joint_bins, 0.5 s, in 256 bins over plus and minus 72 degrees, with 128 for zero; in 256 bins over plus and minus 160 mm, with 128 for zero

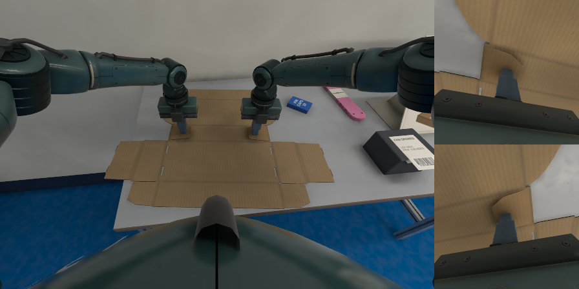R joints 93 17 -121 65 106 -63 45, 565 -127 23, 2 1 -100, -2 -100 -1, 0. L joints 91 14 -119 61 106 -65 43, 572 114 22, 1 -1 -100, 0 -100 1, 0. Torso joints 376. Base. Head 0 50. Camera 106 0 500, 64 0 -77, 0 -100 0

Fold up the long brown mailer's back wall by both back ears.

136 137 121 158 121 136 147 3 136 138 122 159 122 136 147 0 127 128 128 128 128 128
